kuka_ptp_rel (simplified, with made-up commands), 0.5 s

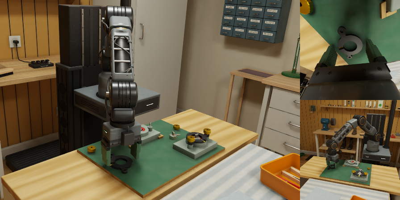R joints 38 47 79 0 55 -21, 490 -336 36, 0 0 -100, 28 96 0, 80. Torso joints 478. Base. Camera 1051 -854 482, -63 70 -33, 73 68 6

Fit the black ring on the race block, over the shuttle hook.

PTP_REL {A1 0.02, A2 0.93, A3 0.12, A4 0.00, A5 -1.04, A6 -0.02}
GRIP(63.2)
